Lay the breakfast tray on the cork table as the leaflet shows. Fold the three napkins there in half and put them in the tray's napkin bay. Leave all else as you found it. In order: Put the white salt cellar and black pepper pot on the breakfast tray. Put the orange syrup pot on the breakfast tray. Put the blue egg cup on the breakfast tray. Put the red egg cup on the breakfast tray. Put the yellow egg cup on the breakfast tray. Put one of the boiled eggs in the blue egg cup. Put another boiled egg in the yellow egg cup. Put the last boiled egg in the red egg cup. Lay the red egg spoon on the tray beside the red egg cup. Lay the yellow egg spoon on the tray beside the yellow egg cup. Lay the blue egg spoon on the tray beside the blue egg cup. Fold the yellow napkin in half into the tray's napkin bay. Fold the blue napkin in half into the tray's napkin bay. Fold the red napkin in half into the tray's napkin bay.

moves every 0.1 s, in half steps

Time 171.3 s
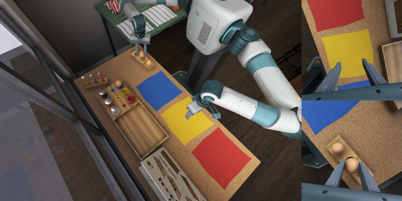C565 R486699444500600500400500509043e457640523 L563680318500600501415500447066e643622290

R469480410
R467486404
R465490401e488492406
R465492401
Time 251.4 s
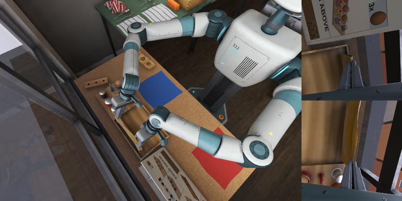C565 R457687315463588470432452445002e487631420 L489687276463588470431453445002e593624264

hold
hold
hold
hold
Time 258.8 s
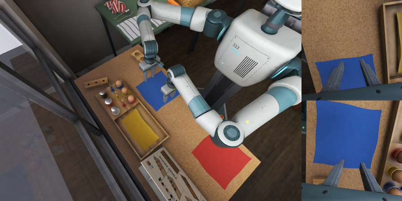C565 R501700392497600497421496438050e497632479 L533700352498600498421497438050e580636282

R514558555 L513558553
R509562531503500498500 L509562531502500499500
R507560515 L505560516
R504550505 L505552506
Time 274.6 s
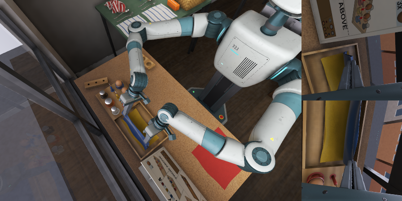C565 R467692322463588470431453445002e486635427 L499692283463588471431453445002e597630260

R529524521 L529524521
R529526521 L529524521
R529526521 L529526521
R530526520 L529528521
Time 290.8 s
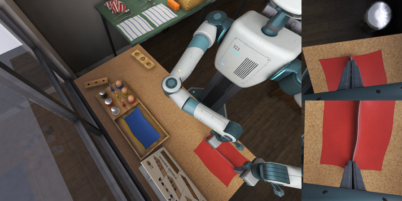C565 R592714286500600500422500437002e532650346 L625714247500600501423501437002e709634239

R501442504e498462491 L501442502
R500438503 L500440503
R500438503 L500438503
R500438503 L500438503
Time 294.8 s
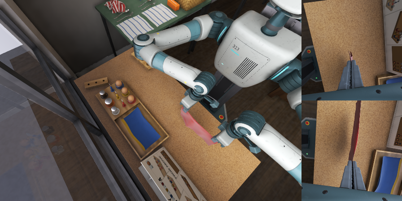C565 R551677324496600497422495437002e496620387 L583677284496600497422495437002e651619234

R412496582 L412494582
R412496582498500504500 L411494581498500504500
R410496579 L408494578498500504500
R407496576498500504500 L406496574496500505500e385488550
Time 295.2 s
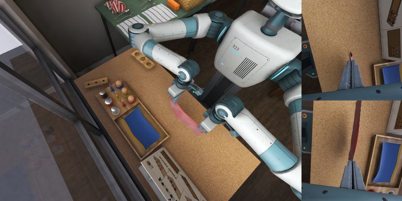C565 R536677337494600495422492437002e489621407 L568676297495600495422493438002e630618240

R404494568498502504500 L404496568498500507500
R399494562496502505500 L401496561496500508500
R394496549494502509500 L394494549494500509500
R387496533491500512500 L389496532491500512500
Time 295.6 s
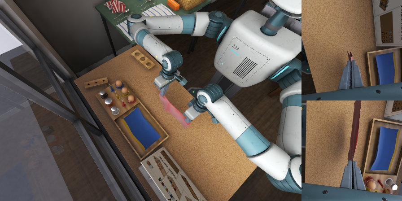C565 R519676348492599493422489438002e486622426 L551676308492599493422489438002e613616249

R386496509491500514500 L385496507491500514500
R386496486489500516500 L385496485488500517500
R390496461488500517500e499506518 L388496459486502518500
R393498443486500518500e500504500 L393498443486502518500
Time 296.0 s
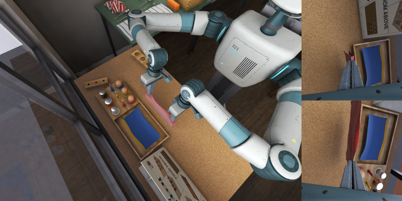C565 R500676347485598487423480439002e486624435 L532676308484598487424480439002e602616257

R397500435486500518500 L398500432486500518500
R401502430486500518500 L401504427486500518500
R403500426488500517500 L405500424488500517500
R409502426489500516500 L409502424489500516500
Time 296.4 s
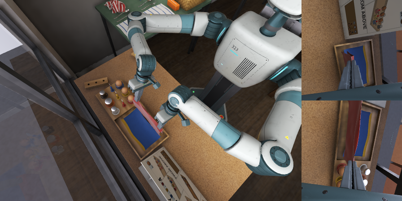C565 R482677336476595481426469441002e486625432 L514676297476595481426469441002e599617259

R415504429491500514500 L414504427491500514500
R422506431490500513500 L421506430490500513500
R430506435490500513500e502510460 L429506433491500512500
R437506440491500512500e502506463 L437508440491500512500
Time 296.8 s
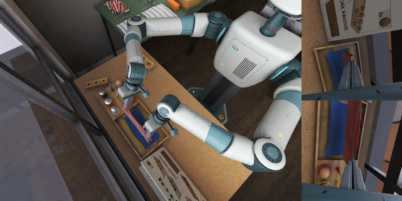C565 R468678325470592476428461442002e486627426 L500678285470592476428461442002e596618262

R446510448493500510500 L446512448493500510500
R454518457493500508500 L455520454493500510500
R463522465493500508500 L464524462
R472528473 L472528473495500506500
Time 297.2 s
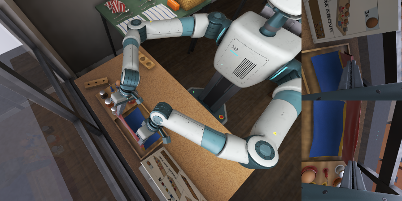C565 R459681318466590473430456444002e486628421 L491681278465590473430456444002e594621264

R481526482496500505500 L481526482
R487522487 L487522487
R493514490497500502500 L493516490497500502500
R498510494 L496510495
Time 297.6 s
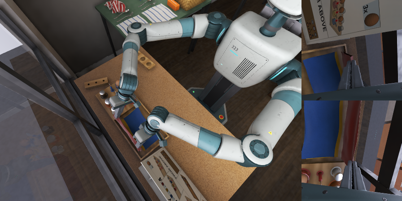C565 R456685315464589471431454445002e487631419 L488685275464589471431454444002e593624265

hold
R502500499498500501500 L502500499
hold
hold
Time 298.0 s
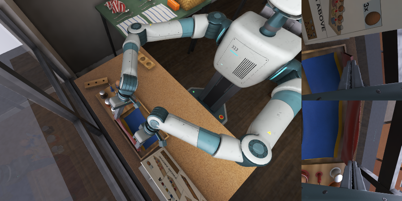C565 R455686315463588471431453445002e487631419 L487686275463588471431453445002e592624265

hold
hold
R504498499 L504496499
R506496498 L506496498
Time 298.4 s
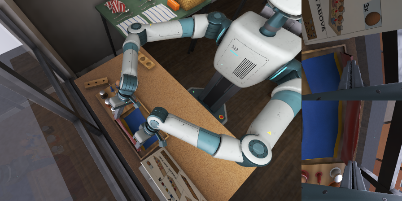C565 R455686315463588470431453445002e487632419 L487686275463588471431453445002e592624265

hold
R506496498 L505498496
hold
hold
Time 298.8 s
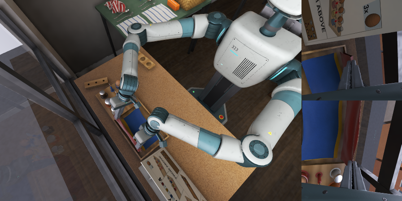C565 R456686314463588470431453445002e487631419 L488686274463588471431453445002e593624265

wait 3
R503500500 L504498502
L504500502
R504504502 L507504502
R507508502 L507510502
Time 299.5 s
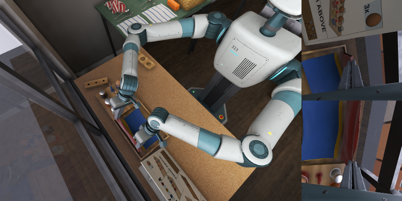C565 R456687314463588470431453445002e487632419 L488686275463588471431453445002e593625265

R509514506 L510514503
R512516506 L512518506
R514520509 L514520509
R520520513 L520522513
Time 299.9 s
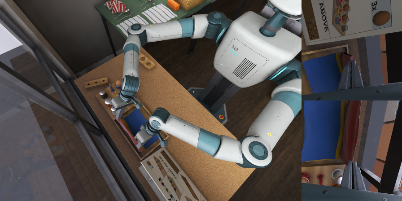C565 R457690315463588470431453445002e487633420 L489689275463588471431453445002e594626264

R523522517 L523522517
R526522521 L527522519
R529522521 L530522523
R529522521 L530522523
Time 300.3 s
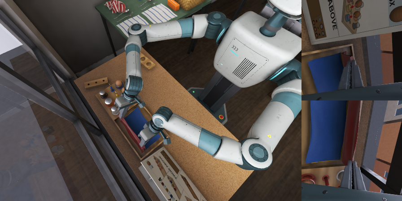C565 R461694318463588470431453445002e487636423 L493693279463588471431453445002e595628262

R529522521 L529524521
R529524521 L529524521
R529524521 L529526521
R527526519 L529526521
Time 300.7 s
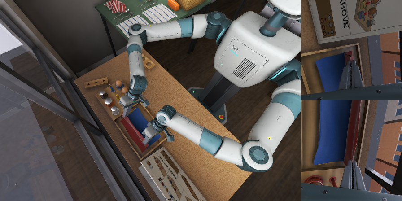C565 R465698322463588470431453445002e487638427 L497698282463588471431453445002e597631261

R527526519 L527528519
R526528521 L527528519
R525528519 L526528518
R525528519 L525528519
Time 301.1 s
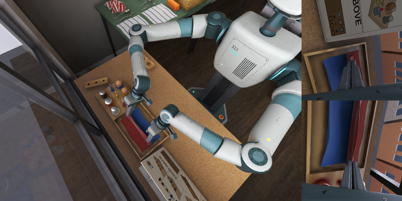C565 R469703325463588470431453445002e487641430 L501703285463588471431453445002e598634260

R525530516 L523530517
R523530517 L523530517
R522528516 L522530516
R519526515 L521528514
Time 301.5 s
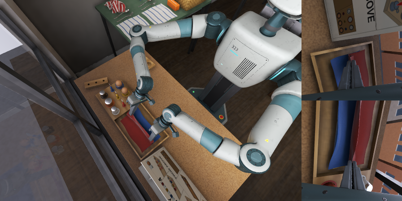C565 R473708328463588470431453445002e487644432 L505708288463588471431453445002e599637260

R518524514 L520526513
R516522511e501506502 L516522511
R513516507e501506502 L513516510
R509512506e500502497 L510512507
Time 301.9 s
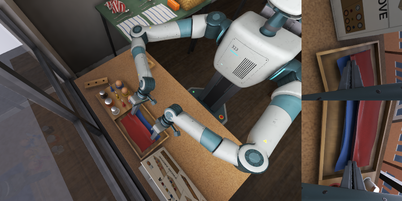C565 R475712330463588470431453445002e488645433 L507712290463588471431453445002e599640259

R508508504e502508499 L509508506
R507506502e500504497 L507506502
Re500504497
hold
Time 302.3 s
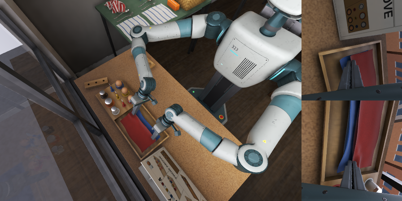C565 R476714330463588471431453445002e488646434 L508714291463588471431453445002e600640259

hold
L503498500
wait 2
R503496500500500500524 L503498500500500500524
R503494500 L503496500
L503494500
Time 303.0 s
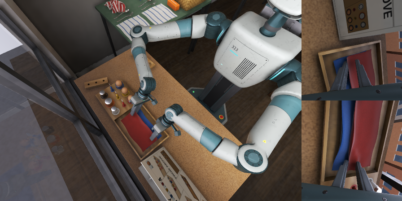C565 R476713330463588470431453445026e488646434 L508713291463588471431453445026e600640259

R504496502 L504498502
R504494502 L504496502
R504492502 L505494504
hold
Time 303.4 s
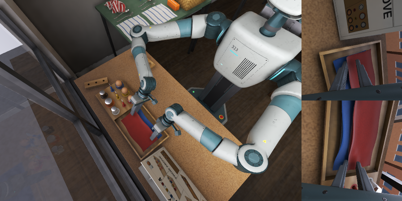C565 R476713331463588470431453445026e488646434 L508713291464588471431453445026e600640259

R503494500 L503494500
hold
hold
hold
R506494501500500500534 L506494501501500502534
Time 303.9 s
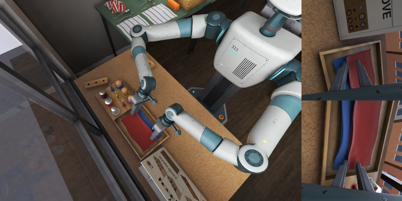C565 R476713331463588470431453445026e488645434 L508712291464588471431453445026e600640259

R507488502 L507488502
R509478506 L510480507
R514472512 L514476509500500500500
R518460514501500502500 L517460512
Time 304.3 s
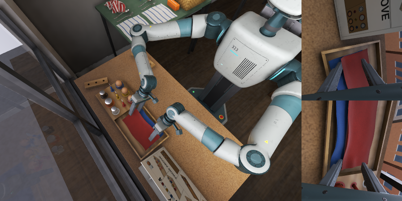C565 R477710332464588470431453445060e487644435 L510710292463588471431453445060e600639259

R525448519 L523446517
R534442524503500498500 L534440524502500496500
R540438530505500494500 L541440531505500494500
R545440536508500491500 L547442535507500490500
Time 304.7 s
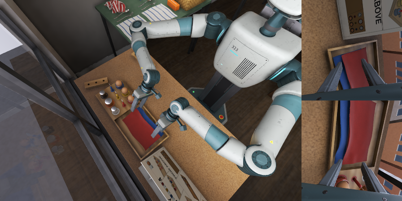C565 R482701335464589471431454444060e487640437 L514701296464589472431454444060e601633258

R549444538511500489500 L549444538509500488500
R552446541511500489500 L552446541510500487500
R556450543510500487500 L553448543510500487500
R558452546512500486500 L557454545510500487500
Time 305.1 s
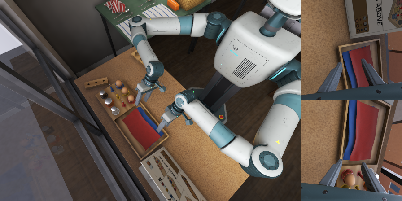C565 R490692342470592476428462442060e486634439 L522692302470593477428462442060e601628257

R559458548512500486500 L559458548512500486500
R562460548512500486500e499468508 L562462548511500484500
R563466550512500486500 L563466550511500484500e498480501
R562470548512500486500 L562470548512500486500e496480505
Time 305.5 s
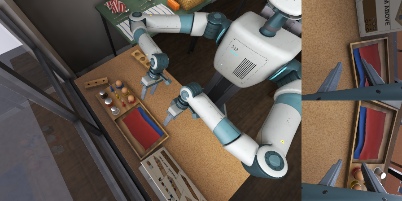C565 R500686350477596482425471440060e486629441 L532686310478596483425472440060e601624257

R557474545512500486500 L557474545510500487500
R549478538510500487500 L549480538509500488500
R539482531508500491500 L540482530507500490500
R529486521505500494500 L529486521
